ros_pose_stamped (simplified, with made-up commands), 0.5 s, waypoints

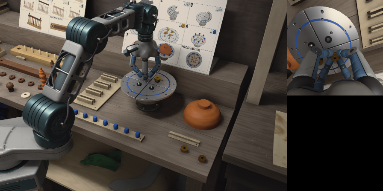R 601 241 133, 0 0 -100, 31 95 0, 20, tips 0 -20 157, 19 0 157, 0 19 157, -20 0 157. Base. Camera 306 -744 786, 22 77 -60, 96 -28 0
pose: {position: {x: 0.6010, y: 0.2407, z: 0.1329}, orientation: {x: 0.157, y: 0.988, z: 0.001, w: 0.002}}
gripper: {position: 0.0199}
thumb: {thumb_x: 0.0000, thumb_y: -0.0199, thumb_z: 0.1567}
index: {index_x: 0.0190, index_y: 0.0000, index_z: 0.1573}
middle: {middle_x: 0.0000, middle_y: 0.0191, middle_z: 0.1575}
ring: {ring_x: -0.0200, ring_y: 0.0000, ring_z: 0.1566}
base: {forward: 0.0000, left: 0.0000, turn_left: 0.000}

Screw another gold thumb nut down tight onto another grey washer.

pose: {position: {x: 0.6003, y: 0.2402, z: 0.1346}, orientation: {x: 0.651, y: 0.759, z: 0.000, w: 0.003}}
gripper: {position: 0.0055}
thumb: {thumb_x: 0.0000, thumb_y: -0.0034, thumb_z: 0.1481}
index: {index_x: -0.0076, index_y: 0.0000, index_z: 0.1414}
middle: {middle_x: 0.0000, middle_y: -0.0079, middle_z: 0.1415}
ring: {ring_x: 0.0038, ring_y: 0.0000, ring_z: 0.1426}
